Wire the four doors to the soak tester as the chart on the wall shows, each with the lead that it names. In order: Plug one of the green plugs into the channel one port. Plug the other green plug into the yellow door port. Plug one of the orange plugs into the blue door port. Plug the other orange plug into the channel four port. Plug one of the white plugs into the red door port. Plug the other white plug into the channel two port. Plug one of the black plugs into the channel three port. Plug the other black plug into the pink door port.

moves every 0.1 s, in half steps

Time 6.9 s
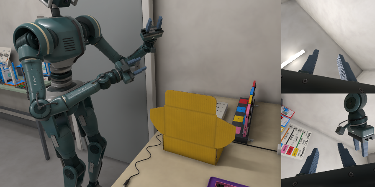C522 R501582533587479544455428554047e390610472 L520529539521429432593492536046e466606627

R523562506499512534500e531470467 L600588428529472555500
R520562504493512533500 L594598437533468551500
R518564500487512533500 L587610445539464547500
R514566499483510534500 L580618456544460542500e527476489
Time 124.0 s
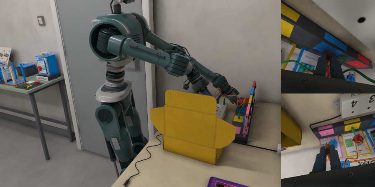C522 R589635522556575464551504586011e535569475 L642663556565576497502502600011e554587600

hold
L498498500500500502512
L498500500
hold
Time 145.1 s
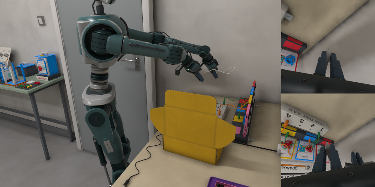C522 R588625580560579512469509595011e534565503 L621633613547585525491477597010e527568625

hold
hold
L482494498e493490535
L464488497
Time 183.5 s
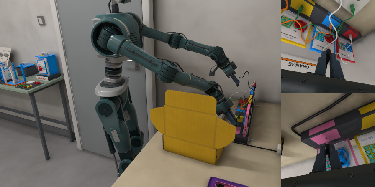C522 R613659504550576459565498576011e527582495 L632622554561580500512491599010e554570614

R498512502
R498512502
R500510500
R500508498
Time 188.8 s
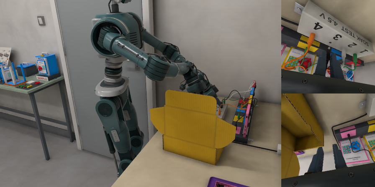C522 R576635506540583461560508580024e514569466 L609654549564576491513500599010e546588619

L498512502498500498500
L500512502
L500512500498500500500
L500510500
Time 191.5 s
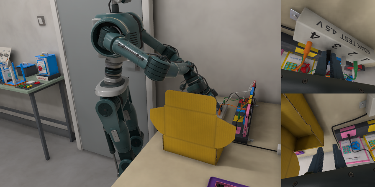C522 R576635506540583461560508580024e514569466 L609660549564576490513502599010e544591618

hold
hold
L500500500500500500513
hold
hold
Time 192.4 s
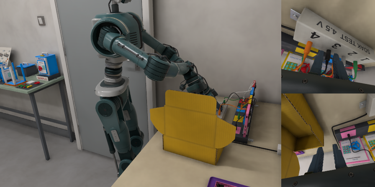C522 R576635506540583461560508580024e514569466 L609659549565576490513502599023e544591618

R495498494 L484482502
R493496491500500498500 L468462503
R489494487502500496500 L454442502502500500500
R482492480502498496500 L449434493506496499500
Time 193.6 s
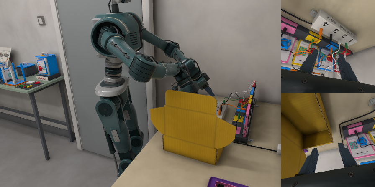C522 R566632496546582466557502582050e500565455 L593632545563577505503492600049e548584617

hold
hold
hold
hold
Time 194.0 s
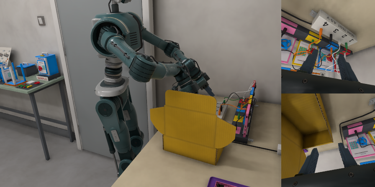C522 R566631496546582466557502582050e500565455 L593632545563577505503491600049e548584617

hold
hold
hold
hold
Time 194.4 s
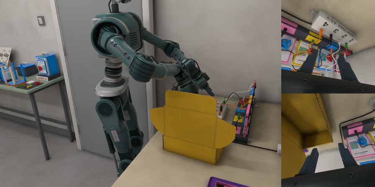C522 R566631496546582466557502582050e500565455 L593632545563577505503491600049e548584617

done
